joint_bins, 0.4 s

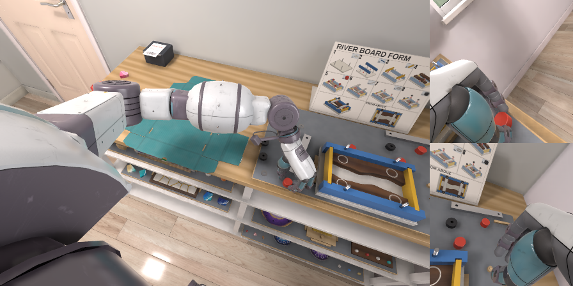R joints 54 57 -48 104 38 -74 54, 721 -370 145, 0 0 -100, 97 -26 0, 17, tips 21 39 154, 30 76 155, 5 76 154. L joints 60 40 -72 108 85 -64 -47, 495 2 38, 0 0 -100, 26 97 0, 20, tips 21 -35 153, 30 -77 155, 6 -75 154. Torso joints 555. Base. Camera 108 40 675, 49 32 -81, 55 -84 0

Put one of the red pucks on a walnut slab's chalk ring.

128 128 128 128 128 128 128 37 128 128 128 128 128 128 128 128 128 133 127 131 131 131 123 132 11 128 128 128 128 128 128 128 129 127 128 128 128 128
